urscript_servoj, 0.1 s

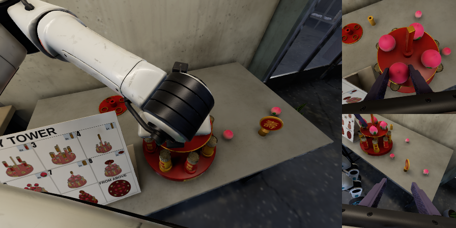R joints 49 101 -44 78 -40 88 -78, 388 -511 293, 35 61 -72, 87 -50 0, 70. L joints 104 17 -95 130 -102 98 128, 364 60 197, 44 12 -89, 26 -97 0, 54. Torso joints 378. Base. Head 12 50. Camera 145 16 543, 63 13 -77, 21 -98 0
servoj([0.8506, 1.7625, -0.7715, 1.3595, -0.7064, 1.5304, -1.3650]) # right
rq_move(115) # right
servoj([1.8080, 0.2929, -1.6573, 2.2757, -1.7823, 1.7021, 2.2265]) # left
rq_move(148) # left
set_torso([0.378])
set_base([0.000, 0.000, 0.0000])
set_head([0.2086, 0.8733])

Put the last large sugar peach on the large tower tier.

servoj([1.7907, 0.2962, -1.6754, 2.2783, -1.8046, 1.6919, 2.2293]) # left
rq_move(168) # left
set_base([0.000, 0.000, -0.0003])
